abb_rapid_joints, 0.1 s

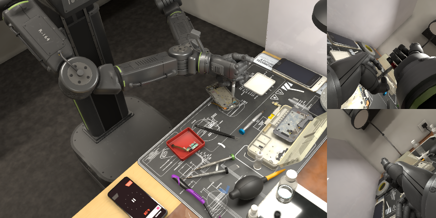R joints 51 4 -89 76 131 48 12, 563 189 161, 40 92 -2, 91 -40 5, 0, tips 46 84 65, 19 39 47, 4 38 45, -11 35 39, -24 36 54. L joints 0 21 -30 97 102 29 6, 548 135 87, 79 -62 0, -62 -79 0, 12, tips 14 -22 90, 15 -57 92, 6 -36 62, -8 -34 55, -18 -33 50. Torso joints 704. Base. Camera 937 -415 763, -53 39 -75, 69 72 -11
T_ROB_R: MoveAbsJ [51.1,4.0,-89.3,76.5,131.3,47.6,12.2], vmax, fine, tool0;
T_ROB_R: g_MoveTo 0.0;
T_ROB_R: Set_thumb [45.6,83.6,64.9];
T_ROB_R: Set_index [19.4,39.1,47.4];
T_ROB_R: Set_middle [4.0,37.8,45.2];
T_ROB_R: Set_ring [-10.9,35.3,39.2];
T_ROB_R: Set_little [-23.5,36.4,53.6];
T_ROB_L: MoveAbsJ [0.0,20.9,-29.9,97.4,102.3,29.5,6.4], vmax, fine, tool0;
T_ROB_L: g_MoveTo 12.2;
T_ROB_L: Set_thumb [14.3,-21.9,90.5];
T_ROB_L: Set_index [14.8,-57.0,91.9];
T_ROB_L: Set_middle [5.7,-36.3,62.2];
T_ROB_L: Set_ring [-8.4,-33.8,55.2];
T_ROB_L: Set_little [-18.0,-32.8,50.0];
Set_torso [703.7];
Set_base [0.0,0.0,0.0];

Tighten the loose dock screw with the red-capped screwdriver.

T_ROB_R: MoveAbsJ [51.0,4.0,-89.3,76.4,130.9,47.6,12.6], vmax, fine, tool0;
T_ROB_R: Set_thumb [46.3,83.8,65.5];
T_ROB_R: Set_index [19.5,40.7,46.5];
T_ROB_R: Set_middle [4.1,39.6,44.2];
T_ROB_R: Set_ring [-11.0,36.6,38.6];
T_ROB_R: Set_little [-23.8,36.8,52.7];
T_ROB_L: g_MoveTo 11.0;
T_ROB_L: Set_thumb [14.3,-24.5,90.5];
T_ROB_L: Set_index [14.7,-54.5,91.9];
T_ROB_L: Set_middle [5.7,-36.3,62.3];
T_ROB_L: Set_ring [-8.5,-33.8,54.5];
T_ROB_L: Set_little [-17.8,-32.8,49.5];
Set_base [0.1,0.0,0.0];
